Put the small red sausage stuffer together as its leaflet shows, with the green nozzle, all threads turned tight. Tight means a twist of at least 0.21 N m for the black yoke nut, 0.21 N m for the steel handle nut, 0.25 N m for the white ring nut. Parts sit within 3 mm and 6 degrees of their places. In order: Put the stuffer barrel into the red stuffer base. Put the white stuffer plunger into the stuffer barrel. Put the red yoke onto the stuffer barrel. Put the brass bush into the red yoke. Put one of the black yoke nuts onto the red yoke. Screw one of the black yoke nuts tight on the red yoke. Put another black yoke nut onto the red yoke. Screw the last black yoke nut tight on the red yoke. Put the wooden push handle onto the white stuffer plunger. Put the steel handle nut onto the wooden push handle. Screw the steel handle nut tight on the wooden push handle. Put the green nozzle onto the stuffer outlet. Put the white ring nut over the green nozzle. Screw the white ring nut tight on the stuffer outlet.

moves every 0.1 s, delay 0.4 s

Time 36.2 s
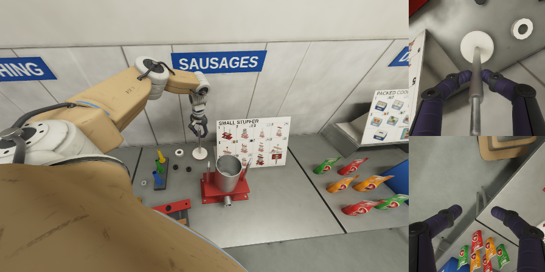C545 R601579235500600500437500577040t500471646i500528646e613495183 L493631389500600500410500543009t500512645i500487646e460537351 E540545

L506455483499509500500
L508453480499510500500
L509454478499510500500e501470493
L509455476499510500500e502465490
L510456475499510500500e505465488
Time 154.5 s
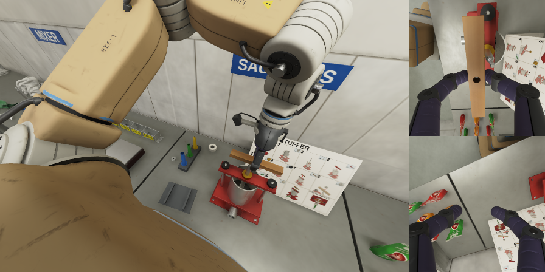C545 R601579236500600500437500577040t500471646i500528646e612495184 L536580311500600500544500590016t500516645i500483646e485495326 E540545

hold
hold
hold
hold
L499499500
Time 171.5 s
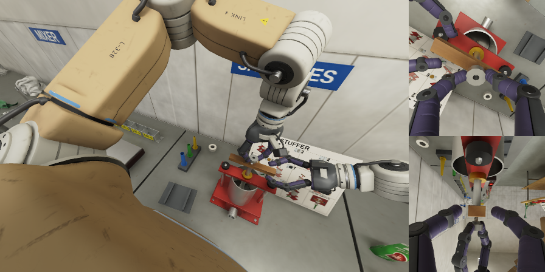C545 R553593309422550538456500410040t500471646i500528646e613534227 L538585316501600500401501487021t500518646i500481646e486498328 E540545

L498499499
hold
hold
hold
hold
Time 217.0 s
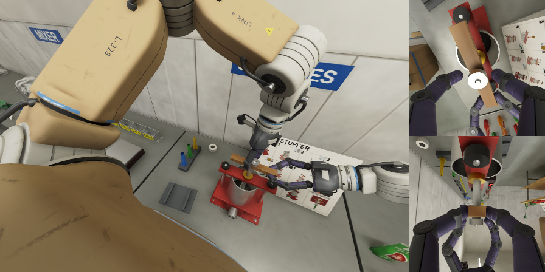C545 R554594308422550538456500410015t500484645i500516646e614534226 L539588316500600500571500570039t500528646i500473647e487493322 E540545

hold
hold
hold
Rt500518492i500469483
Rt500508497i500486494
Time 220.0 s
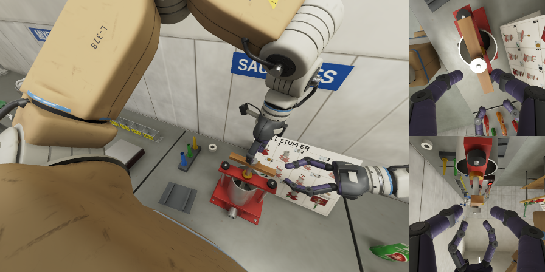C545 R562588304422550538456499410038t500472646i500527646e617530220 L539580316500600500571500570039t500528646i500473647e485489320 E540545

L499508500
hold
hold
hold
hold
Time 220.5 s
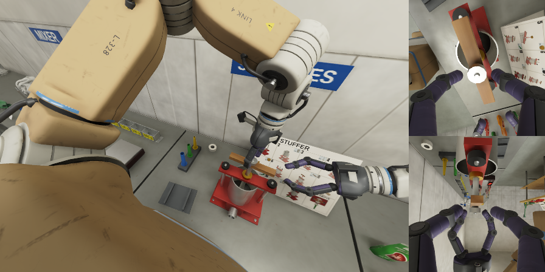C545 R562588304422550538456499410038t500472646i500527646e617530220 L539587316500600500571500571039t500528646i500473647e487493322 E540545

L498499500
L497499501
hold
L498498500
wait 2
Lt500497500i500504500
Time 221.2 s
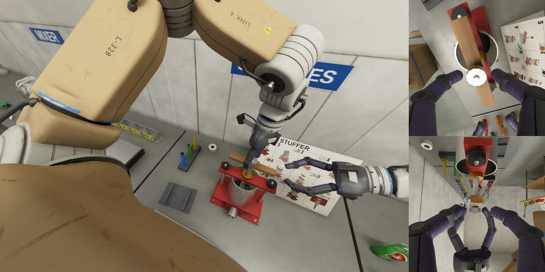C545 R562588304422550538456499410038t500472646i500527646e617530220 L538588317500600500571500571039t500528646i500473647e487493323 E540545

Lt500488500i500512500
Lt500494500i500505499
Lt500494498i500510497
Lt500488495i500521492
Lt500480491i500530486
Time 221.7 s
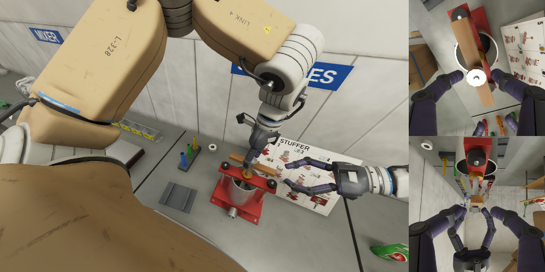C545 R562588304422550538456499410038t500472646i500527646e617530220 L538588317500600500571500571035t500526646i500475647e487493323 E540545

Lt500480492i500530486
hold
hold
L499496498
L499493498
L500493497
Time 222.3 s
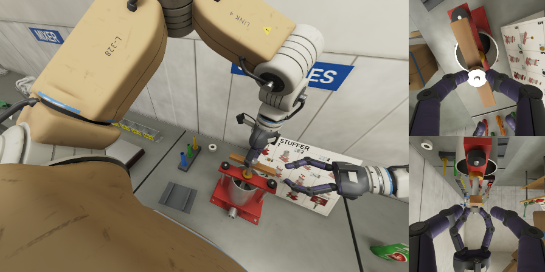C545 R562588304422550538456499410038t500472646i500527646e617530220 L538588317500600500571500571020t500519645i500482646e487493323 E540545

L500495496
hold
hold
L498495500
L497496501
L497499501
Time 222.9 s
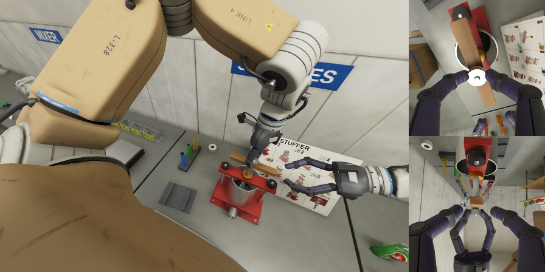C545 R562588304422550538456499410038t500472646i500527646e617530220 L539587316500600500571500571020t500519645i500482646e487493322 E540545

L498503500
hold
L499499499
hold
hold
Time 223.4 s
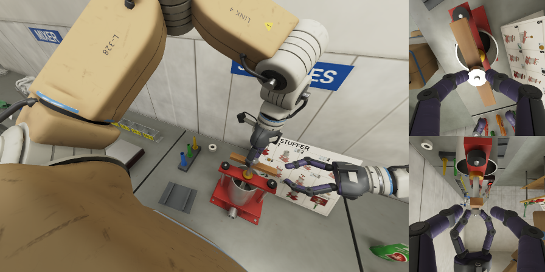C545 R562588304422550538456499410038t500472646i500527646e617530220 L539587316500600500571500571020t500519645i500482646e486493323 E540545

hold
R493502502
R487505505
R481509508
R478511509
R481510507
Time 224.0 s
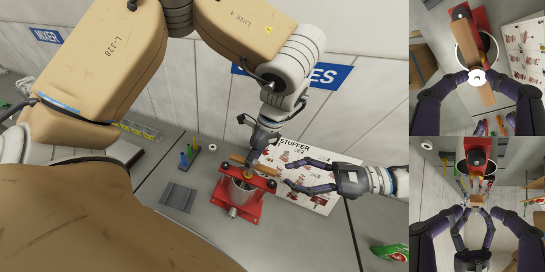C545 R562588304422550538455499410038t500472646i500527646e617530220 L539588316500600500571500571020t500519645i500482646e487493323 E540545

R487506505
hold
hold
hold
Rt500506500i500495501 L499499499t500485494i500522491
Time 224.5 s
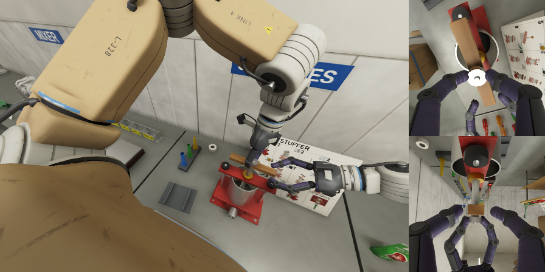C545 R554593308422550538456499410038t500472646i500527646e615534225 L539588316500600500571500571020t500519645i500482646e487493323 E540545

Rt500512500i500489501 Lt500495498i500508497
R498499499t500512500i500488500 Lt500501500i500499500
Rt500504499i500494498 Lt500503500i500497500
Rt500509496i500485494 Lt500505500i500496500
Rt500518491i500474487 Lt500508500i500492500
Rt500524488i500468482 Lt500505500
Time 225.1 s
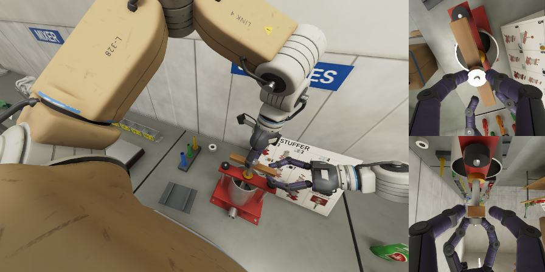C545 R553594308422550538456499410028t500478646i500523647e614534226 L539588316500600500571500571021t500519645i500482646e487493323 E540545

Li500496500
Rt500524488i500467482
hold
L498499499501498500500
L498499499501485500500
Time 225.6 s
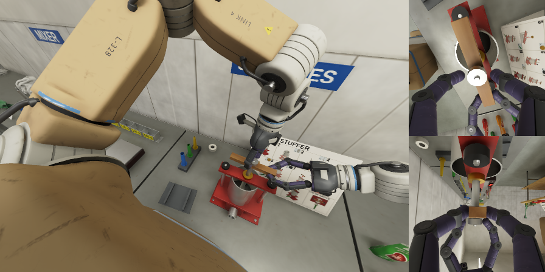C545 R553594308422550538455499410016t500483645i500516646e614535226 L539588316500600500571500571037t500528645i500474646e487493323 E540545

L499499499500470500500
L499499499500462500500e502506504
L499499499500463500500
L499499499500477500500
hold
hold
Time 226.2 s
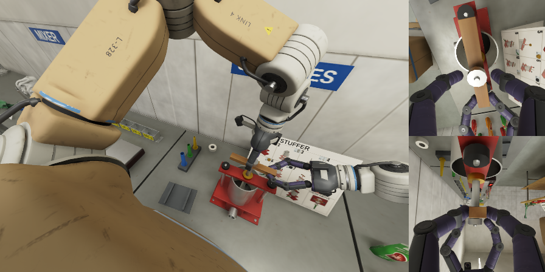C545 R553594308422550538455499410015t500484645i500516645e614535226 L539588316500600501555499583038t500528645i500473646e487494324 E540545

L498499499500500500500
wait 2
L499499499500501500500t500495500i500505500
L499499498500502500500t500489500i500511500
L499499498500502500500t500490501i500511501
L499498498500502500500t500499500i500504499
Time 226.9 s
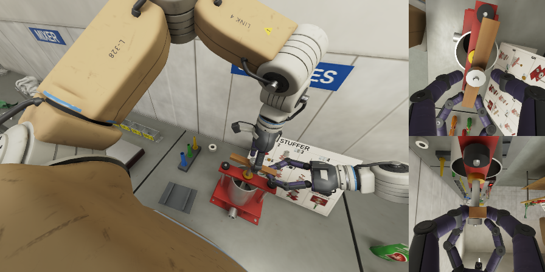C545 R553594308422550538455499410015t500484645i500516645e614535226 L539588316500600500522500597038t500528645i500473646e487496325 E540545

Lt500492496i500515493
Lt500482491i500528486
L499499499t500476489i500534482
Li500532483
Lt500476489i500534482
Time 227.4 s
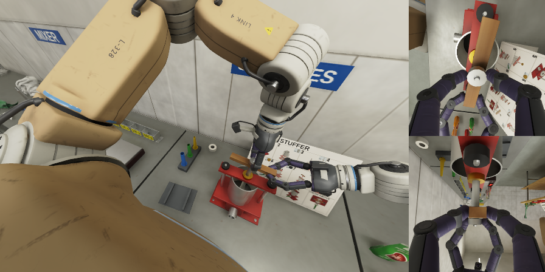C545 R553594308422550538455499410015t500484645i500516645e614535226 L539588316500600500525500597024t500520646i500480647e487495325 E540545

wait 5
L499498498
hold
hold
L499498499
L499498499500501500500
L499498499500506500500
L499498499500511500500
hold
L499498498500504499500
hold
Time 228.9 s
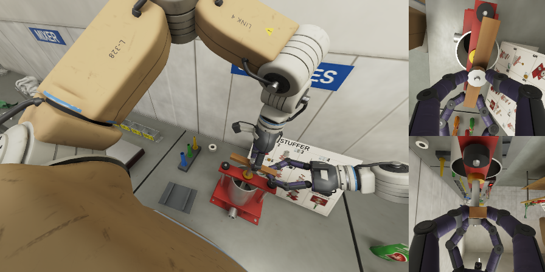C545 R553594308422550538455499410015t500484645i500516645e614535226 L539588316500600500526500597020t500518645i500482645e488496324 E540545

hold
L499498498500504500500
L499498498500507500500
L499498498500506500500
hold
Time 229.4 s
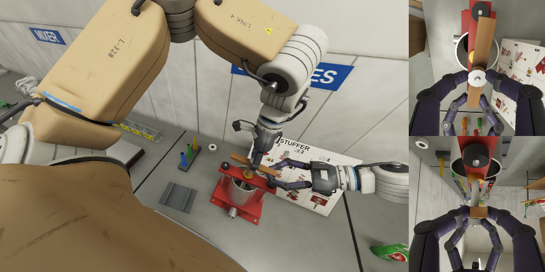C545 R553594308422550538455499410015t500484645i500516646e614535226 L539588316500600500535500594020t500519645i500482645e487495324 E540545

hold
L501498498i500532483
L499499499500500500500
hold
hold
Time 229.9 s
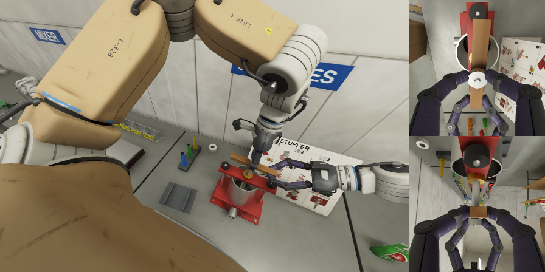C545 R553594308422550538455499411015t500484645i500516646e614535226 L538588316500600500541500591018t500518645i500483645e487495324 E540545

hold
L499499499
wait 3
R499498499 Lt500478490i500531485
Lt500489496i500516494
Lt500501500i500500501
Lt500502500i500498500
Lt500504500i500496500
hold
hold
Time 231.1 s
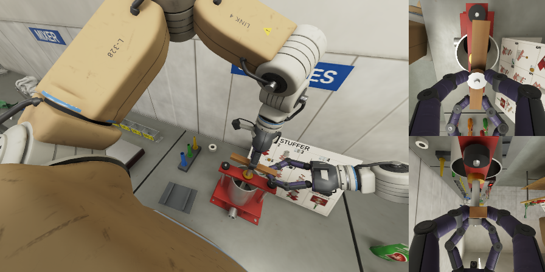C545 R553594308422550538456499410015t500484645i500516646e614535226 L538588316500600500541500591019t500518645i500483646e487495324 E540545

Lt500501500i500498500
Lt500502500i500497500
hold
R501498499 Lt500502501
R502498499 L500498498500498500500
R503498498 L501498497500493500500
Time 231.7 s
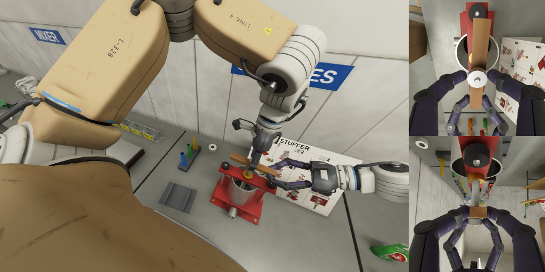C545 R553594308422550538456499410015t500484645i500516646e614535226 L538588316500600500541500591028t500523645i500478646e487495324 E540545

L502498497500489500500t500501500
L502498498500488500500i500499501
L501499498500491500500
hold
hold
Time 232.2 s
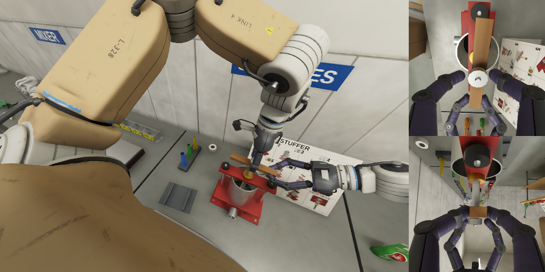C545 R554594308422550538456499410015t500484645i500516646e614535226 L539588315500600500535500594033t500525646i500476646e488495324 E540545

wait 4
L500499498
hold
hold
Lt500499500i500502500
L500498499t500489500i500506500
L501498500
Lt500495500i500506500
Lt500502499i500503499
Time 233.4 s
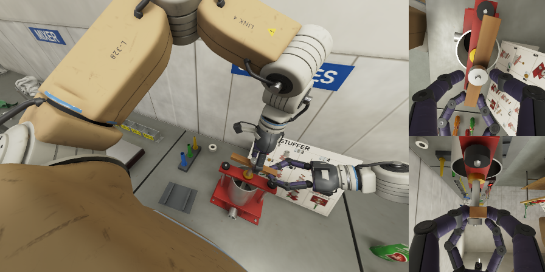C545 R554594308422550538456499410015t500484645i500516646e614535226 L540588315500600500526500597035t500526646i500475647e489496324 E540545

Lt500489496i500515494
L499499498t500479491i500528487
Lt500472487i500536481
Li500536481
L499499498500501500500
hold
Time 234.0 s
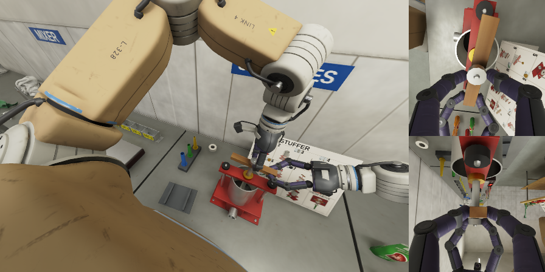C545 R554594308422550538456499410015t500484645i500516646e614535226 L540588315500600500526500597022t500520646i500481647e489496324 E540545

hold
L499498498500504500500
L499498498500507500500
L499499498500506500500
hold
Rt500523489i500465481
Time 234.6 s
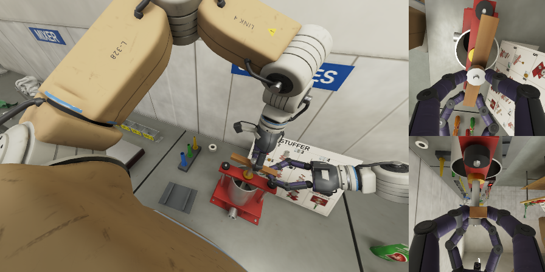C545 R554594308422550538456499410015t500484645i500516646e614535226 L540588315500600500526500597020t500517646i500481646e489496324 E540545

hold
L500499498500501500500
L499498498500503500500
L499498498500505500500
hold
hold
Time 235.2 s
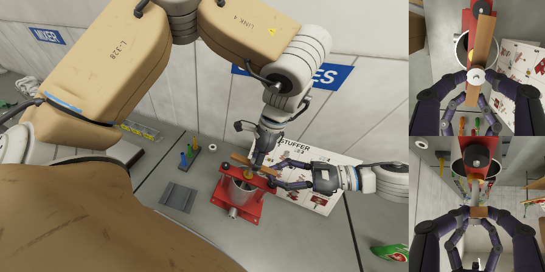C545 R554594308422550538456499410015t500485645i500517646e614535226 L540588316500600500532500595020t500518646i500481646e488496324 E540545

Rt500517492i500472486 L499499498500497500500
R501498500t500506498i500490497 L499499498500493500500
Rt500499500i500501500 L499499498500491500500
Rt500497500i500503500 L500499498500492500500
Rt500495500i500504500 L500498498500495500500
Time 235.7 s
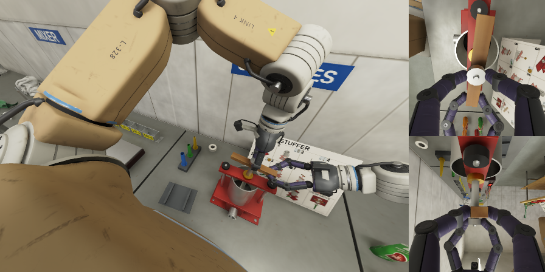C545 R554594308422550538456499410015t500485645i500517646e614535226 L540588316500600500535500594020t500518646i500481646e488496324 E540545

Rt500490500i500508499
R501498498t500491501
R504496496i500504500
R509492493
R513489491
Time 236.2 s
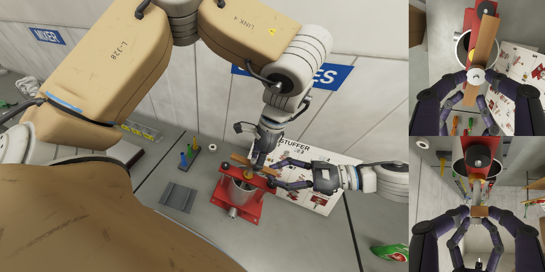C545 R554594308422550538456499410025t500480645i500522647e614534226 L540588315500600500523500597020t500517646i500481646e488496324 E540545

R517487490
R518487491
R511491493
hold
hold
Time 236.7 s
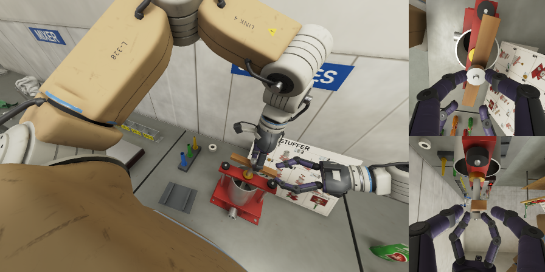C545 R558591306422550538455500411038t500473646i500527647e616533223 L540588315500600500524500597020t500517646i500481646e489496324 E540545

hold
L499496499500498499500
L498494499500496499500
L497494499500495500500
L496495500501495500500
L497497500501496500500
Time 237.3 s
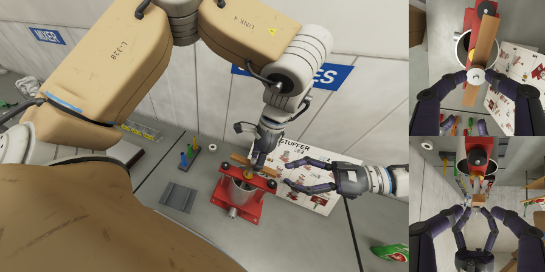C545 R562588304422550538456499410038t500473646i500527647e617531220 L540588315500600500523500597020t500517646i500481646e488496324 E540545

L498497499500498500500
L499497499
hold
L499500499
L499502499
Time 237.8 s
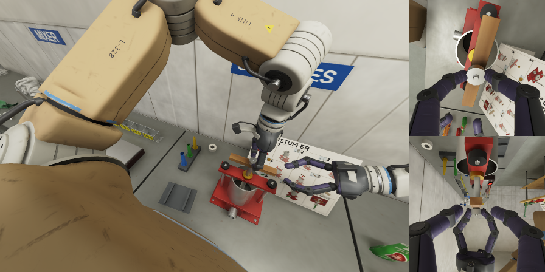C545 R562588304422550538456499410038t500473646i500527647e617531220 L539587316500600501516499599020t500517646i500481646e487496325 E540545

hold
hold
hold
R502498494499500498500 Lt500487495i500520493
R505497489498500496500 Lt500499500i500501500
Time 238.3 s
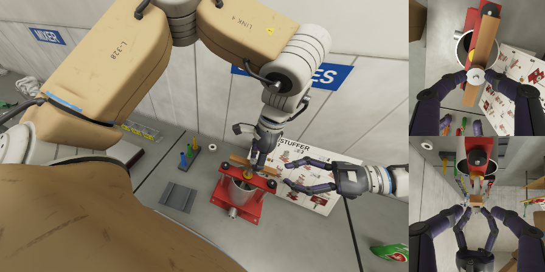C545 R562588304422550538456499410038t500473646i500527647e617531220 L539588316500600500516500599020t500517646i500481646e488497325 E540545

R509495482496500493500 Lt500502500i500498500
R511494478495500491500 Lt500504500i500496500
R513493477495501490500 Lt500509499i500492499
R512494476494500490500 L498496499t500509499i500493500
R512494475494500490500 L498486499i500496500
R512494475494500490500 L497476501500499500500t500501500
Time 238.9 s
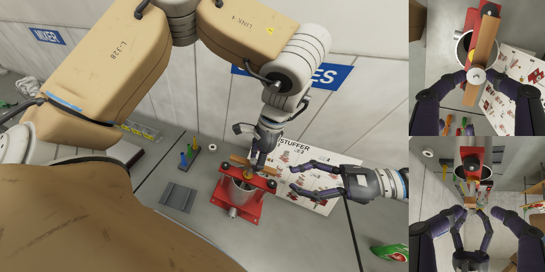C545 R565587299426557536455499411038t500473646i500527647e618527217 L539588316500600500516500599025t500520646i500479647e488497325 E540545

R512494476494501490500 L490472510500493500500
R511494476494500491500e496478489 L482476520500486500500
R511494476494500491500 L473489531499482500500e474495514
R511494477494500490500 L468502538499482500500
R511494476494500490500 L464512543499482500500
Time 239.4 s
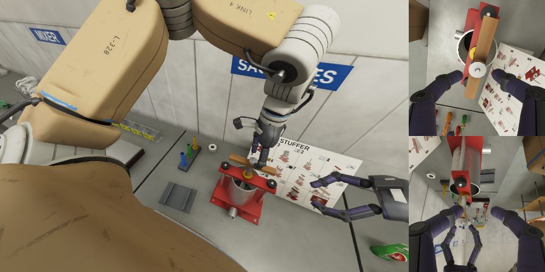C545 R573585287438571531454499411038t500473646i500527647e619516209 L539582316500600500515500599040t500529646i500473647e486494324 E540545

R511494476495500490500e498490489 L464518542500483501500
R511494476495501490500e498492489 L465523538500484501500
R512494475494501490500 L465527537500484501500
R512495475494501490500 L466529535501485501500
R512495475494500490500 L466530534501485501500e478526520
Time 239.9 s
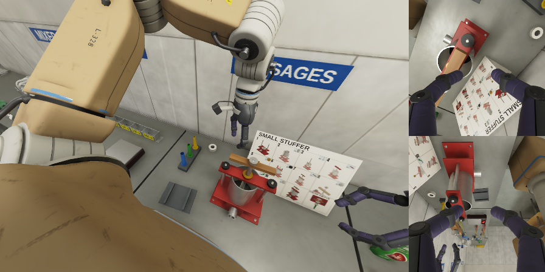C545 R580583274450583525452498412038t500473646i500527647e617506201 L525581334501600499484501599039t500528646i500473647e473493333 E540545

R511495475494500491500 L466531532501485500500
R511494476494501491500e498494493 L467533531501485500500e478530517
R512495475495501490500 L467534530501485500500e480531514
R512495475495500490500 L467535529501485500500e481532512
R512495474494500490500 L467536528501485500500e481533510
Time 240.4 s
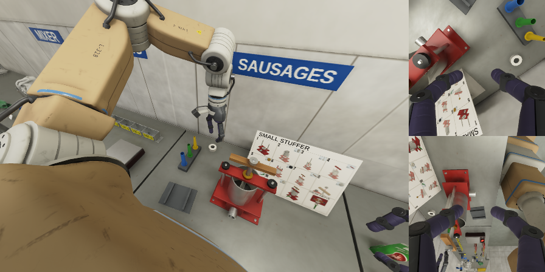C545 R587581261466592517450498413038t500473646i500527647e615500194 L508596353499600498458501591039t500528646i500473647e460503344 E540545

R512494475494501490500 L468536528501484500500e483533508
R512495475494501490500 L468538527501484500500e485534506
R512495475495501490500 L470538525502484500500e487531504
R511496476495501491500 L474538521502484500500e492527503
R510496479495501492500 L479534516502485500500
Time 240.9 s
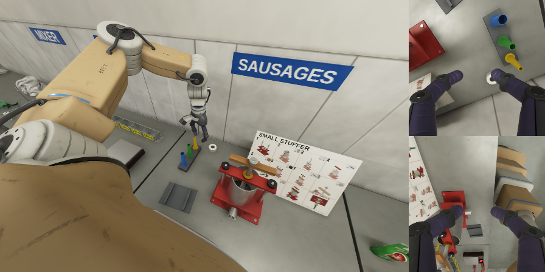C545 R594579249482598509449499414038t500473646i500527647e614496188 L492614369499600498435501576039t500528646i500473647e448519351 E540545

R507497484496500494500 L487527510502489499500
R505497489497500496500 L493518506501492499500
R502498493 L497509502
L499502500
L500499499501500500500
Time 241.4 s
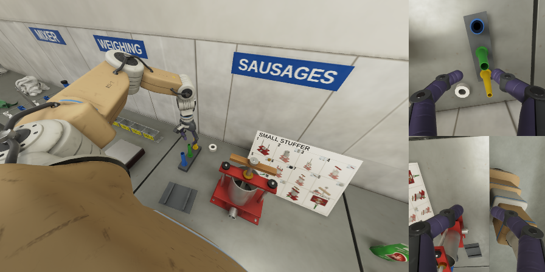C545 R600578237497600501447500415038t500473646i500527647e611492184 L479633380499600499417500556039t500528646i500473647e442533353 E540545

hold
hold
hold
R500500498
hold
